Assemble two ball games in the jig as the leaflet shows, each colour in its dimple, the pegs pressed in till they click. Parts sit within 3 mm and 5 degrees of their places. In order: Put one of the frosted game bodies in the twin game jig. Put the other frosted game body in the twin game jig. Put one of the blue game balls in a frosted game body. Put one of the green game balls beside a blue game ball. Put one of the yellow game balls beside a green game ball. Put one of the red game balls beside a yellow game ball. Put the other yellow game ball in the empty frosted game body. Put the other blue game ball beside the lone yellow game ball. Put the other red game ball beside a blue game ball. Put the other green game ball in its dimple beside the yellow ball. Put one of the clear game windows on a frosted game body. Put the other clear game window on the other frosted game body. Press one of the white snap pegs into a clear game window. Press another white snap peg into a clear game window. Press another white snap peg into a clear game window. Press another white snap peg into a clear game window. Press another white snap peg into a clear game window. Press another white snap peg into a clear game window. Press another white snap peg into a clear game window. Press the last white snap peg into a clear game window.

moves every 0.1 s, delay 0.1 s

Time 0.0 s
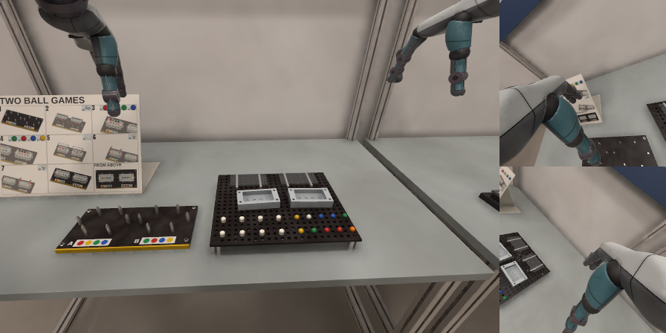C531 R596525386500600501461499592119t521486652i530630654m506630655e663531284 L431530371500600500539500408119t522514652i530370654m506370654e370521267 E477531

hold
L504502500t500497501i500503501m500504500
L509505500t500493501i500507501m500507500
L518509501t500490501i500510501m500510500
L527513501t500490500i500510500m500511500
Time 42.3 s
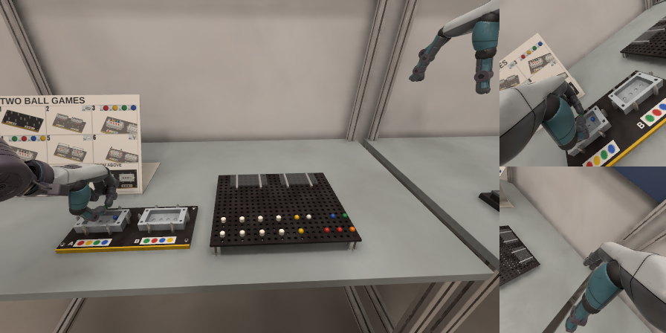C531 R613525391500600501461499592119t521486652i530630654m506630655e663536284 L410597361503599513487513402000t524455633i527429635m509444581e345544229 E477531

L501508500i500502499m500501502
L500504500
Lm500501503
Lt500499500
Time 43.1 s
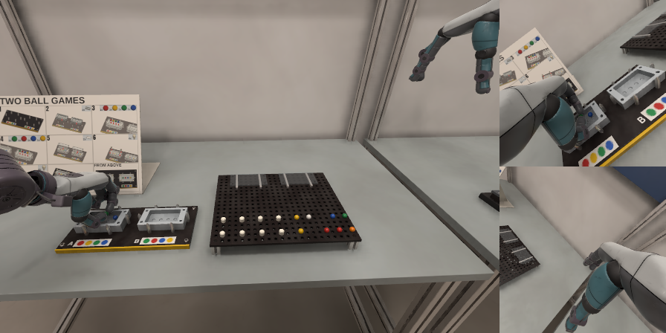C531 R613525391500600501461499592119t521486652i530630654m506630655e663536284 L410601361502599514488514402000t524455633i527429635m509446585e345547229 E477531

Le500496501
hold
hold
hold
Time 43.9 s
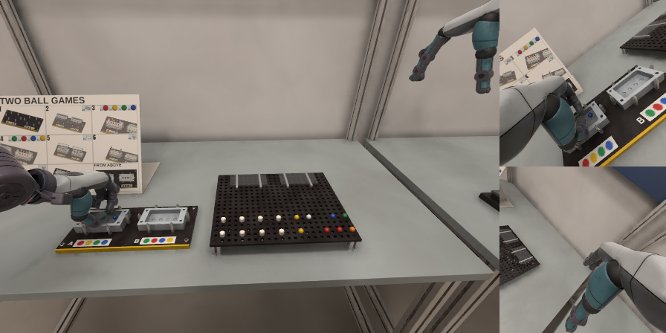C531 R613525391500600501461499592119t521486652i530630654m506630655e663536284 L410600361502599513488513402000t524456633i527429635m509446585e345545229 E477531

Lt500501500i500498500
Lt500502500
Lt500503500i500497500
Lm500500503
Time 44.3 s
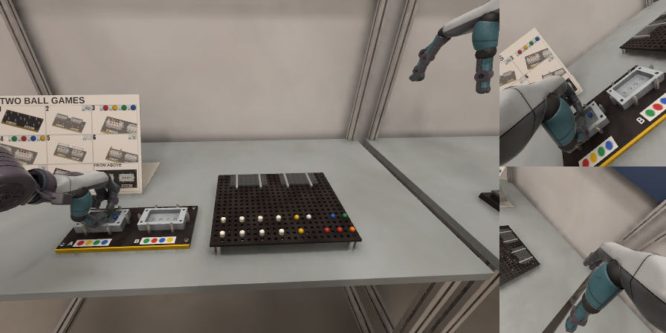C531 R613525391500600501461499592119t521486652i530630654m506630655e663536284 L410600361502599513488513402001t524458633i527427635m509446585e345545229 E477531

L500496500m500500506
L500490500i499499500m500500506
L503483500m500500504
L506478500m500500502
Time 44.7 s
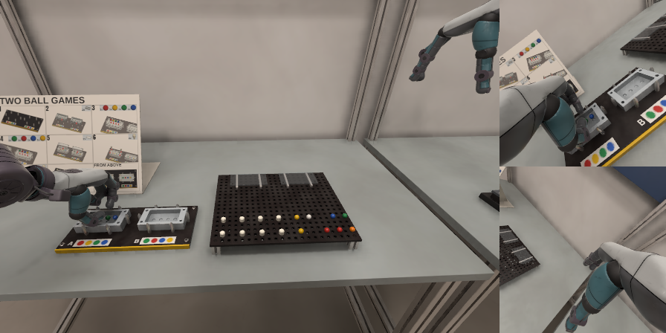C531 R613525391500600501461499592119t521486652i530630654m506630655e663536284 L410598361502599513488513402004t524460633i526424635m509446591e345545229 E477531

L519478500m500500502e503489509
L536484499e506490517
L549492499e510494525
L554497499499501501500e513498530
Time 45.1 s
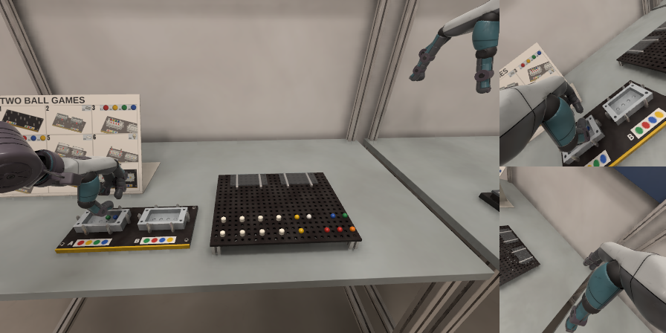C531 R613525391500600501461499592119t521486652i530630654m506630655e663536284 L420590360502599513488513402004t524460633i526424635m509446593e347541232 E477531

L554500499e515499532
L554501499498501500500e517499534
L554500499498501500500e519498535
L555499499498501500500e521498536
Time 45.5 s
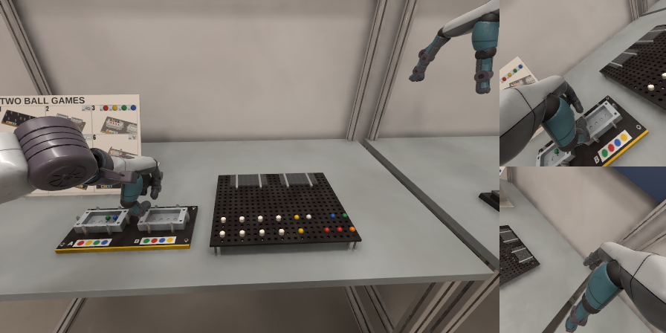C531 R613525391500600501461499592119t521486652i530630654m506630655e663536284 L443590360502599511486511402004t524460633i526424635m509446593e353540246 E477531

L555500499499501500500e523498536
L554500499499502500500e524498535
L554500499499502500500e528498536
L554500499498501500500e531498537
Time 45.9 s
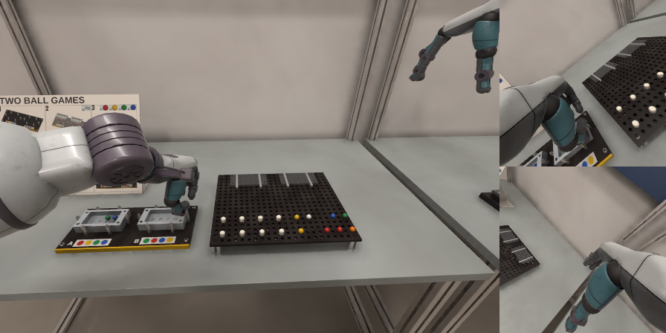C531 R613525391500600501461499592119t521486652i530630654m506630655e663535284 L465590359502600509485509402004t524460633i526424635m509446593e362539261 E477531

L554499499498501500500e534497537
L554500499e534498535
L554500499499501500500e535497533
L554500499499501501500e538498533
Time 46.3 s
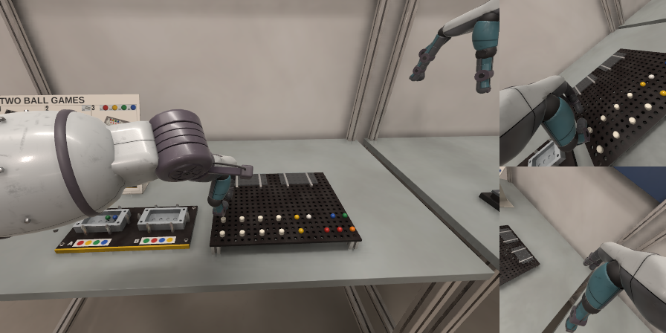C531 R613525391500600500461500592119t521486652i530630654m506630655e663535284 L488590358502600507483507402004t524460633i526424635m509446593e376538276 E477531

L554499499499502501500e539498531
L554500498499502500500e541499529
L553500499499501500500e542498527
L552501498499501500500e543499525
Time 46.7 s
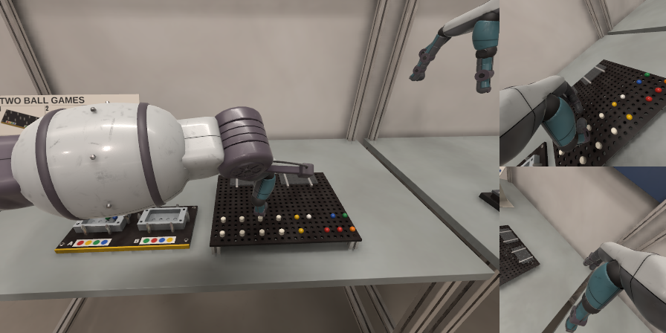C531 R613525391500600501461499592119t521486652i530630654m506630655e663536284 L511590358501600504481505402004t524460633i526424635m509446593e392537289 E477531

L545504499499501500500e537501520
L533509499499501500500e528504514
L519513500499501500500
L507514500
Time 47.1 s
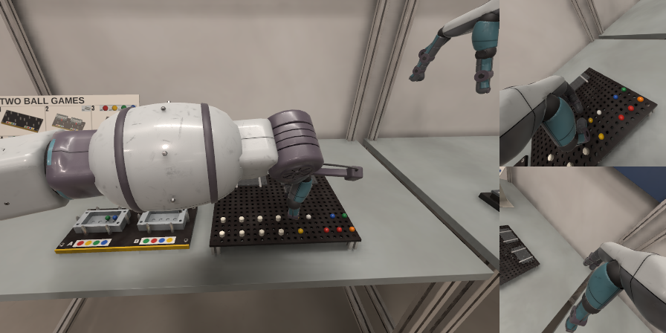C531 R613525391500600500461499592119t521486652i530630654m506630655e663536284 L527593357500600502480502402004t524460633i526424635m509446593e408538298 E477531

L500511500
L499507499
L500503500
hold
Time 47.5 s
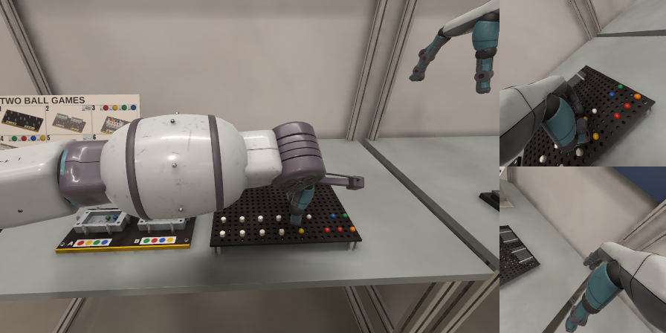C531 R613525391500600501461499592119t521486652i530630654m506630655e663536284 L528597357501600502480502402004t524460633i526424635m509446593e410540298 E477531

hold
hold
L499501500
L500506500
L500511500
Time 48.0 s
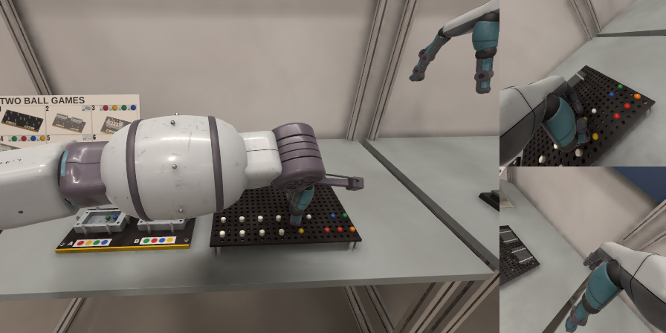C531 R613525391500600501461499592119t521486652i530630654m506630655e663536284 L528597357501600502480502402004t524460633i526424635m509446593e410541298 E477531

L500512500
L500509500
L500505500
hold
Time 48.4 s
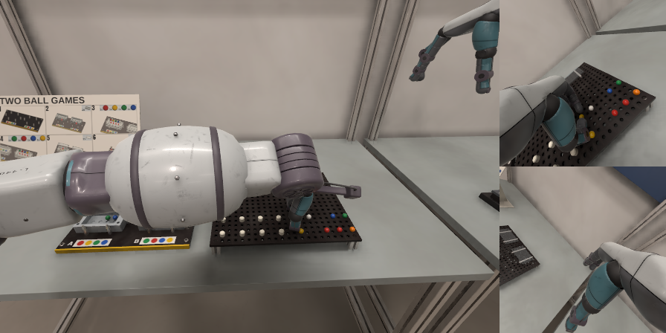C531 R613525391500600501461499592119t521486652i530630654m506630655e663536284 L528601357501600502480502402004t524460633i526424635m509446593e410544298 E477531

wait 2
Lt500498500i500501500
Lt500495500i500505500
hold
Lt500496500i500505500
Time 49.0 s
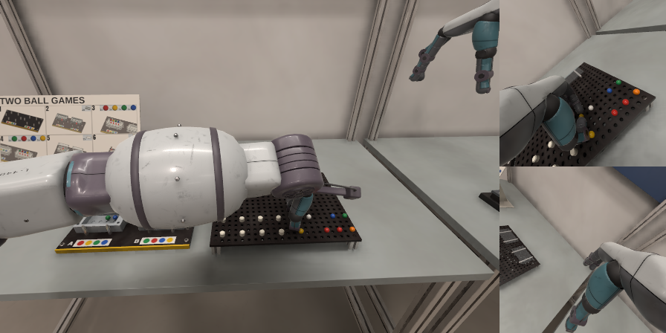C531 R613525391500600501461499592119t521486652i530630654m506630655e663536284 L528601357501600502480502402000t524457633i527427635m509446593e410544298 E477531

Lt500501499i500500499
Lt501499498i501502499m500500498
Lt501498498m500501496
L500497500t501497499
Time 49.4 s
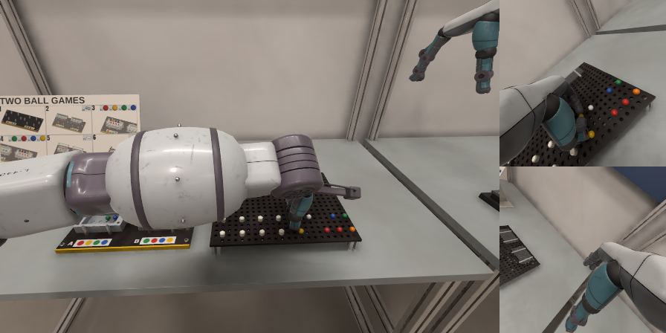C531 R613525391500600501461499592119t521486652i530630654m506630655e663536284 L528602357501600502480502402000t524456633i527428635m509446592e410544298 E477531

L500493500i500502499m500500496e499492500
L498485500m500500496
L493479500i500503499m500500496
L478481500m500500496
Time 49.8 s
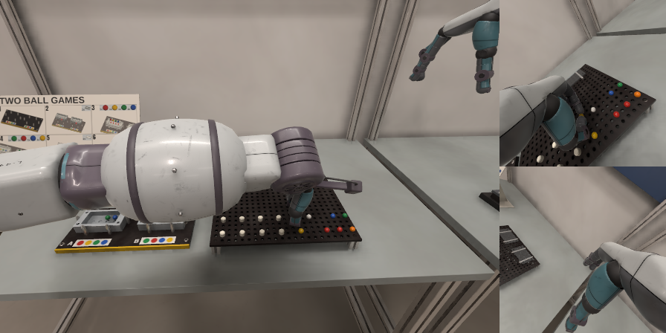C531 R613525391500600501461499592119t521486652i530630654m506630655e663536284 L528597357501600502480502402000t524456633i527429635m509447586e409541298 E477531

L461486501m500500496e466492483
L448493502500498499500t500497499m500499497e458495477
L444497502501497499500e455498473
L443501501501497500500e457502471
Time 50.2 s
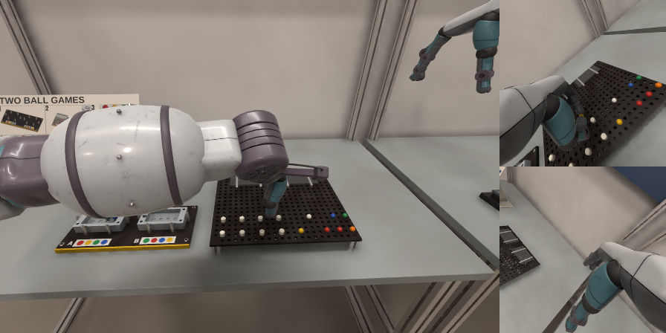C531 R613525391500600501461499592119t521486652i530630654m506630655e663536284 L511592358501600503481503402000t524456633i527429635m509446582e398538292 E477531

L443501501501497501500e459502470
L443500501501496500500e462501469
L442500501501496500500e461501466
L442500501501497500500e464501465
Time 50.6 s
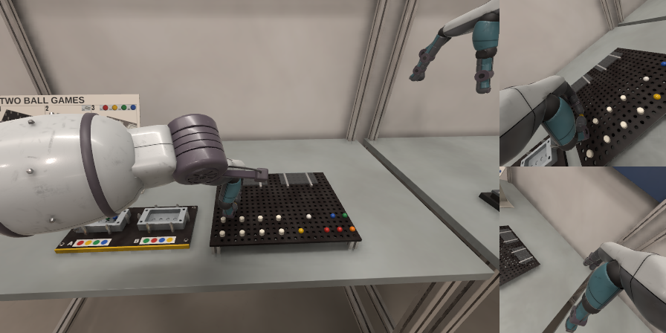C531 R613525391499600501461499592119t521486652i530630654m506630655e663536284 L487592358501600505486505401000t524455633i527429635m509446582e380539279 E477531

L443501501501497500500e467502465
L443500501501496500500e470501465
L443500501501496500500e471501464
L443500501501496500500e473501463
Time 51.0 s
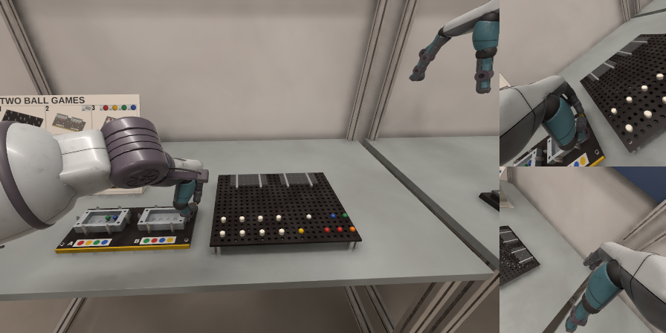C531 R613525391499600501461499592119t521486652i530630654m506630655e663536284 L463592359501600507491507401000t524455633i527429635m509446582e365540264 E477531

L442500501501496500500e475502463
L442500501501496501500e478501465
L443502501501497501500e480502466
L443500502502497500500e481501464
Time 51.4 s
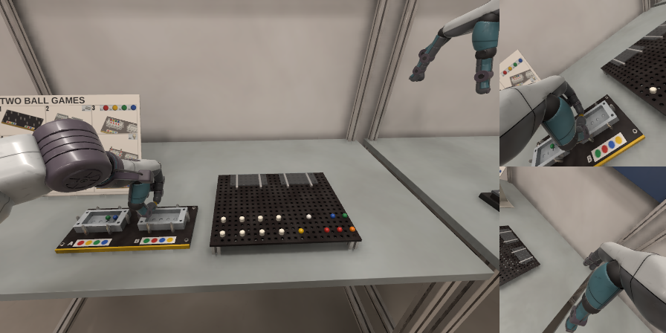C531 R613525391500600501461499592119t521486652i530630654m506630655e663536284 L439592359500600509496509400000t524455633i527429635m509446582e355540249 E477531

L443500501502496500500e483501465
L443500501502496500500e485501467
L446503501501496500500e487503470
L458509501501496500500e491505478
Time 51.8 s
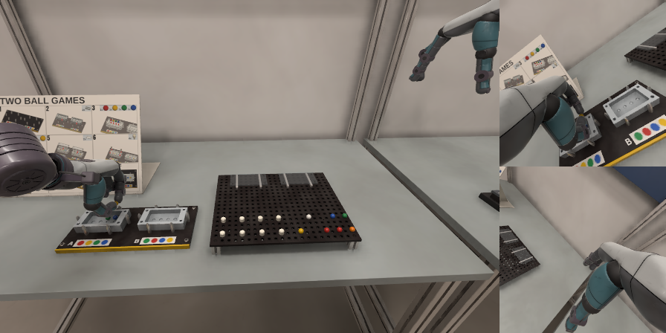C531 R613525391500600501461499592119t521486652i530630654m506630655e663536284 L415592360500599512501512401000t524455633i527429635m509446582e348541235 E477531

L473515500502497500500
L487518500
L496515500
L500511500
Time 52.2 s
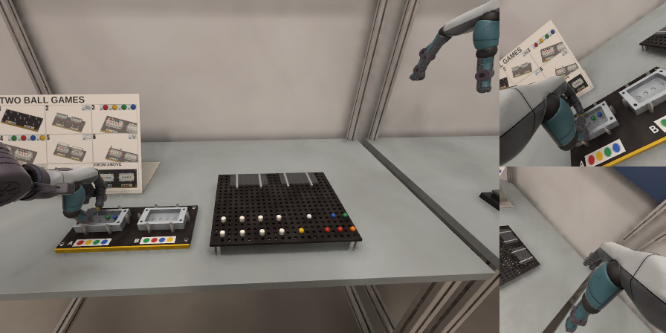C531 R613525391500600501461499592119t521486652i530630654m506630655e663536284 L405598360500599513504513401000t524455633i527429635m509446582e345543228 E477531

L501506500
L500502500500499500500
hold
hold
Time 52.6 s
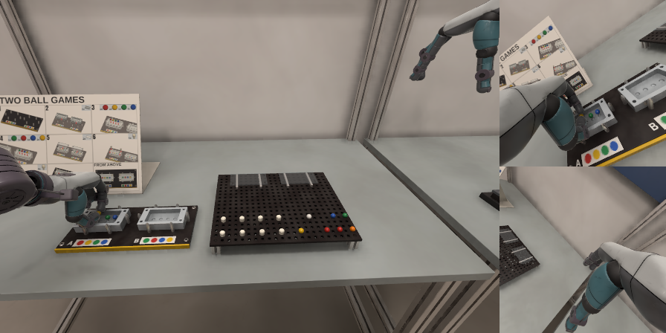C531 R613525391500600501461499592119t521486652i530630654m506630655e663536284 L405600360500599513505513401000t524455633i527429635m509446582e345545228 E477531

L500499501t500498500m500499499
Lt500499500i500501500m500500499
L500499500t500501500i500499500m500501500
Lm500501501
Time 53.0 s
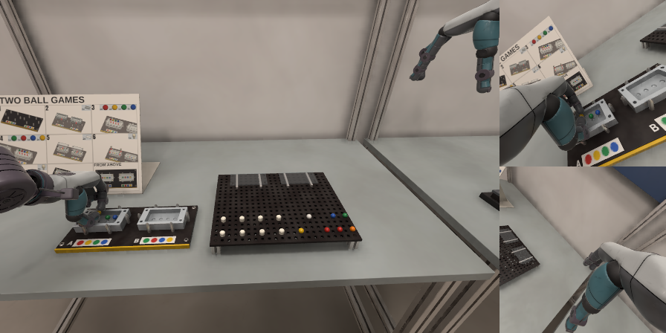C531 R613525391500600501461499592119t521486652i530630654m506630655e663536284 L405600361500599513505513401000t524456633i527429635m509445581e345545228 E477531

Li500499500
Lt500501500i500499500
Lt500503500i499497500
hold
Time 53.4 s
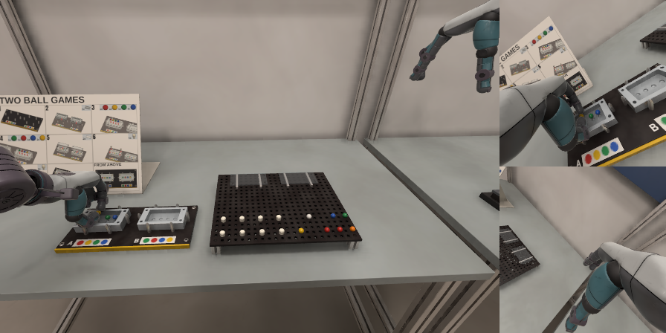C531 R613525391500600501461499592119t521486652i530630654m506630655e663536284 L405600360500599513505513401000t524457633i527427635m509446582e345545228 E477531

L500497500m500500504
L500492500i500499500m500500507
L502485500i500499500m500500508
L507478499m500500506e501488503
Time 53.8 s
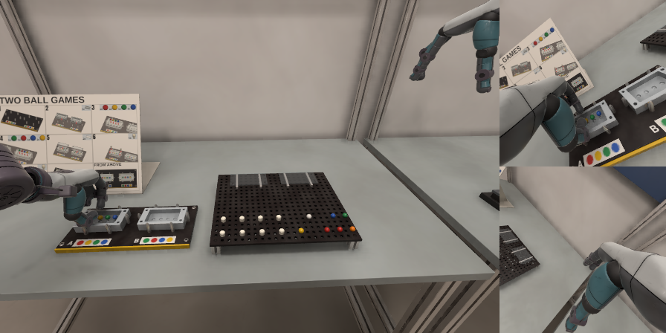C531 R613525391500600501461499592119t521486652i530630654m506630655e663536284 L405598360500599513505513401004t524460633i526425635m509446587e345545228 E477531

L518477498m500499504e503487508
L536483497e506491516
L550492496499501500500e509496524
L557497496499502500500e512498529
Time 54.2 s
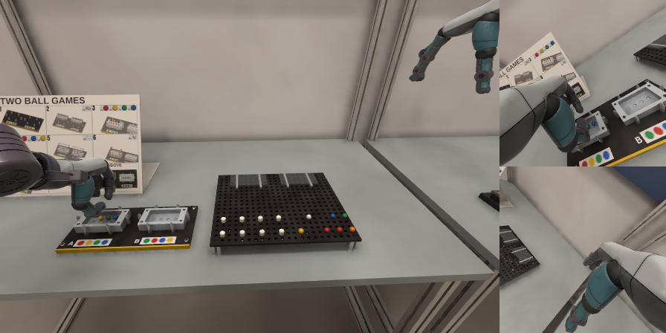C531 R613525391500600501461499592119t521486652i530630654m506630655e663536284 L418590359500599513505513401005t524460633i526424635m509445592e347540234 E477531

L557500495499503500500e515498532
L558500495499503500500e516498533
L558500494498503500500e518498535
L558499495498504500500e521498536
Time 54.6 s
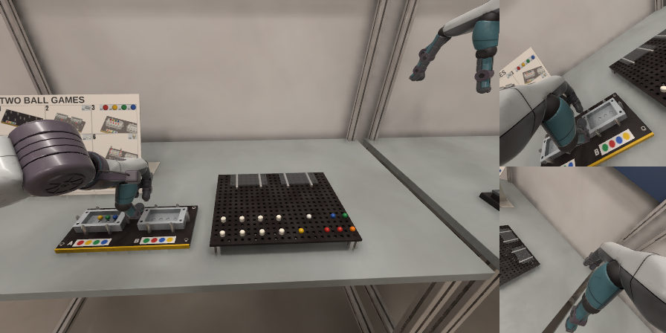C531 R613525391500600501461499592119t521486652i530630654m506630655e663535284 L439590357500599512501512401005t524460633i527424635m509445592e352540244 E477531

L558500495498504500500e524498537
L557500495499503500500e526498537
L557500494499503500500e529498538
L558500494499503500500e531498538
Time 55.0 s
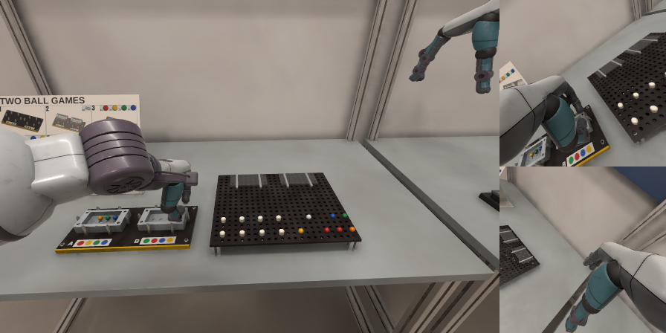C531 R613525391500600501461499592119t521486652i530630654m506630655e663536284 L463590355500600510497510401005t524460633i526424635m509445592e361539259 E477531

L558500495498504500500e534498538
L558500495498504500500e536498537
L557500495499503500500e537498535
L557500495499503500500e539498534
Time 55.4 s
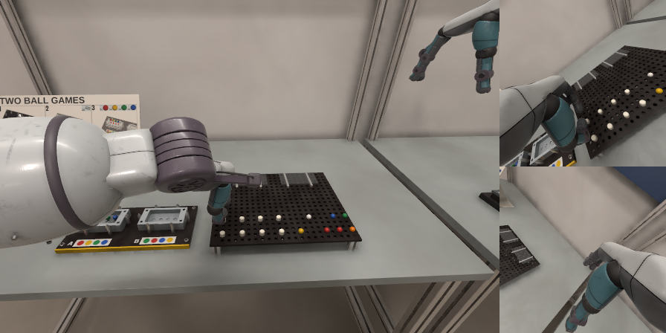C531 R613525391500600500461500592119t521486652i530630654m506630655e663536284 L488590352501600507492507401005t524460633i527424635m509445592e375538275 E477531

L557499495499503500500e542498533
L558500494499503500500e543499531
L558499494499504500500e545499529
L557500495499504500500e547499527
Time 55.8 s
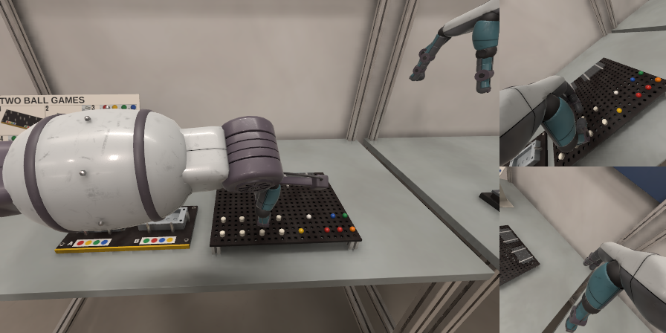C531 R613525391500600501461499592119t521486652i530630654m506630655e663536284 L512590350500600505487505401005t524460633i527424635m509445592e393537289 E477531

L557500495499503500500e548499525
L556500495499503500500e548499522
L550503495499503499500e541502517
L538508496499503499500
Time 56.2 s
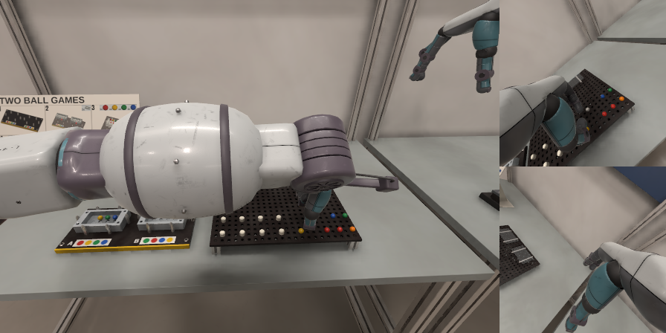C531 R613525391500600500461500592119t521486652i530630654m506630655e663535284 L535590347500600503483503402005t524460633i527424635m509445592e413537300 E477531

L523512498499503500500
L510514499
L502512500
L499509500
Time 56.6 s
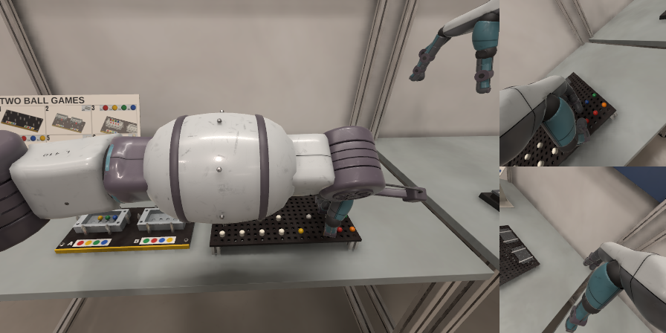C531 R613525391500600501461499592119t521486652i530630654m506630655e663536284 L544595346500600502480502402005t524460633i527424635m509445592e423539303 E477531

L499504500
hold
hold
L500506500500500499500
L500512499
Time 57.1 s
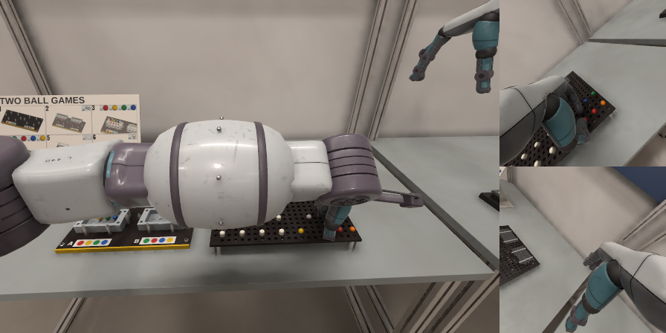C531 R613525391500600501461499592119t521486652i530630654m506630655e663536284 L544597347500600502480502402005t524460633i527424635m509445592e422541303 E477531

L500513499e500505500
L500509500
hold
L500502500
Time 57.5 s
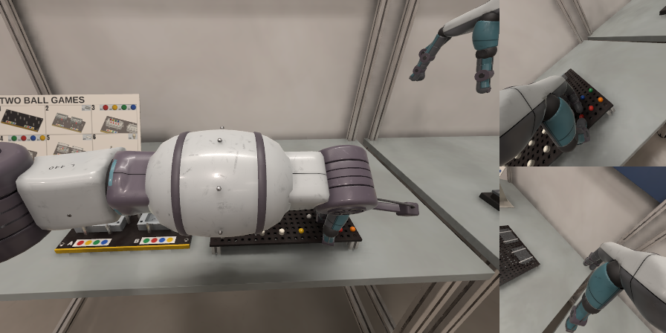C531 R613525391500600501461499592119t521486652i530630654m506630655e663536284 L544601346501600502480502402005t524460633i527424635m509445592e422543303 E477531

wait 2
Lt501498500i500501500
Lt500495500i500504500
hold
Lt500496500i500504500
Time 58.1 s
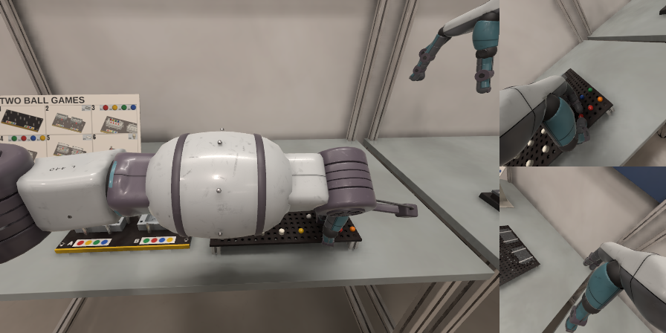C531 R613525391500600501461499592119t521486652i530630654m506630655e663536284 L544601346501600502480502402002t524458633i527425635m509445592e422543303 E477531

Lt500502500i500499500
Lt500500499i500501499m500500499
L500500500t501498499i501502499m500501496
L500497500t501498499
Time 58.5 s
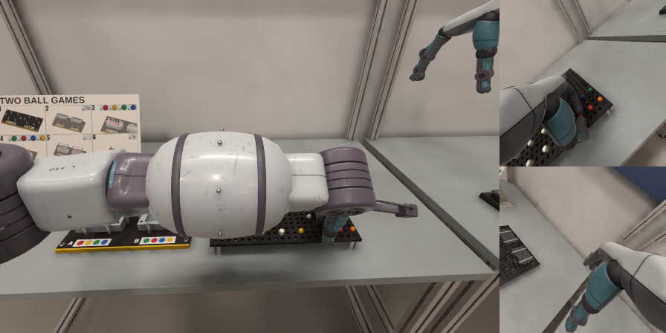C531 R613525391500600501461499592119t521486652i530630654m506630655e663536284 L544601346501600502480502402000t524456633i527427634m509445592e422543303 E477531

L500492500i500502500m500500496
L498485501m500500496
L493480501t500499500i500501500m500500496
L478481502m500500497e480488493
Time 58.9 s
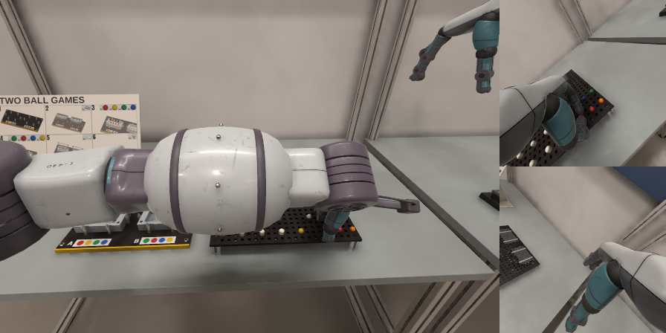C531 R613525391500600501461499592119t521486652i530630654m506630655e663536284 L543598346501600502480502402000t524456632i527428635m509446587e422542303 E477531

L462486504m500500499e466490487
L450493505500501500500e455496481
L446498505m500500501e450500477
L444500505501502499500e449502473
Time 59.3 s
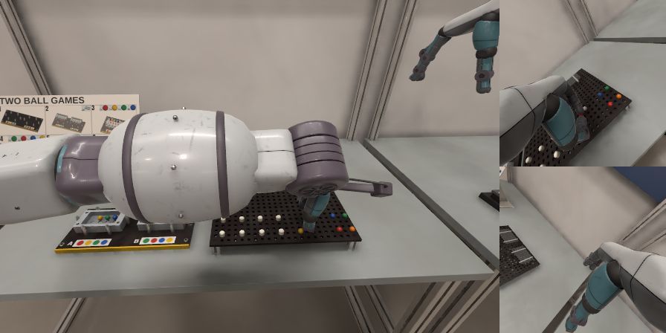C531 R613525391499600501461499592119t521486652i530630654m506630655e663536284 L530592348501600503479503402000t524456633i527428635m509446584e409538298 E477531

L444500506501502499500e450502470
L444500505501502500500e452502468
L444500505501502500500e456502467
L444501505501502500500t500498499i500502499e457502465
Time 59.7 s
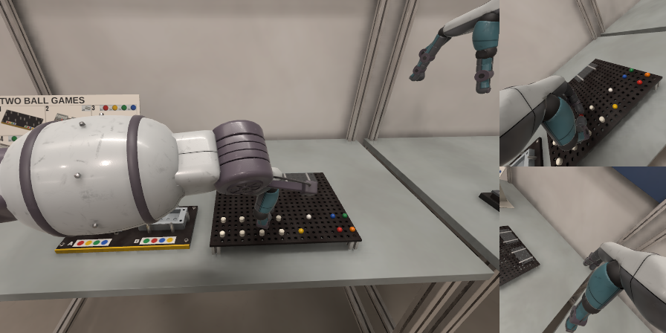C531 R613525391499600501461499592119t521486652i530630654m506630655e663536284 L507592350502600504476505403000t524456633i527428635m509446585e388539286 E477531

L444500506500502500500m500500499e461502465
L444500505500502500500i500503499m500499498e462502463
L444500505501502500500t500497499e465502462
L444500505501502500500m500499498e467502461
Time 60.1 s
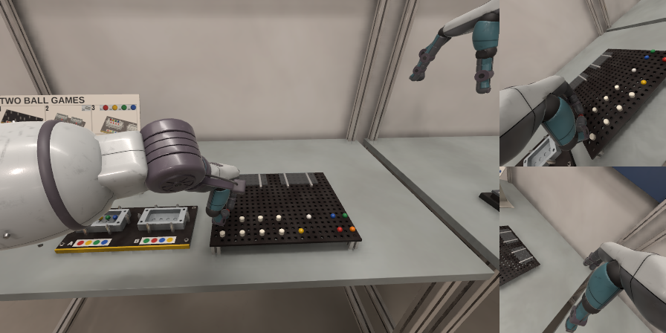C531 R613525391500600501461499592119t521486652i530630654m506630655e663536284 L483592352502600505473506404000t524456633i527429635m509445584e371540271 E477531

L444500505501502499500m500500498e470501461
L444501505501502499500e473501462
L444501505501502500500e476501463
L444500505501502500500m500500499e478501463
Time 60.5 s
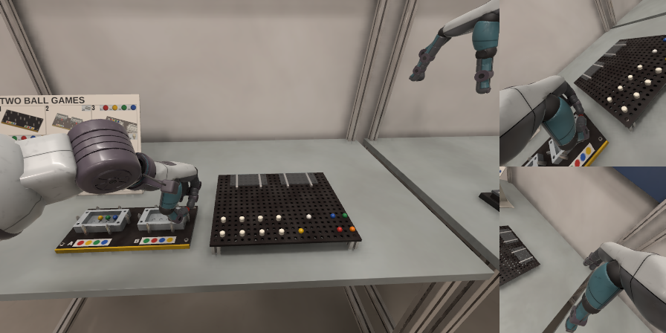C531 R613525391500600501461499592119t521486652i530630654m506630655e663536284 L460592355503600507470508405000t524455633i527429635m509445582e358541255 E477531

L444500505e482501467
L444500506501501500500e484501469
L445500506502502500500e486501470
L444500505502502499500e487501470
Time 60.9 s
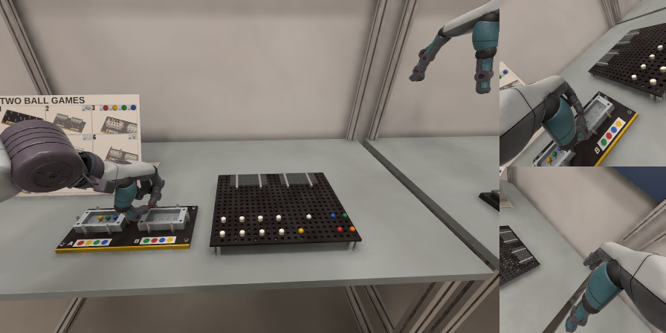C531 R613525391500600501461499592119t521486652i530630654m506630655e663536284 L437592357504600509468509406000t524455633i527429635m509445581e350541240 E477531

L444501505501502499500
L444501505501502500500
L448502505501502500500
L459509503501502500500e495505485
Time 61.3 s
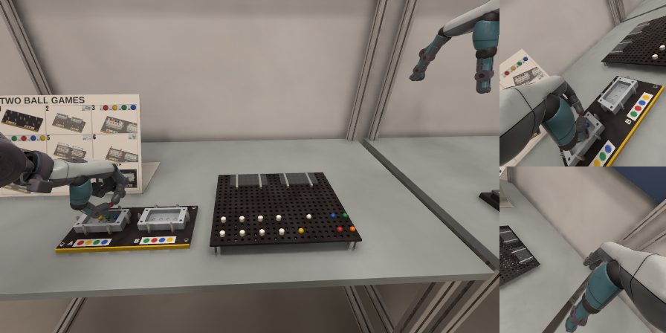C531 R613525391500600501461499592119t521486652i530630654m506630655e663536284 L413592360505599511465512407000t524455633i527429635m509445581e346542229 E477531

L473516502e497507490
L487517502501501500500e499506496
L496516501
L501511500t500498500m500500501
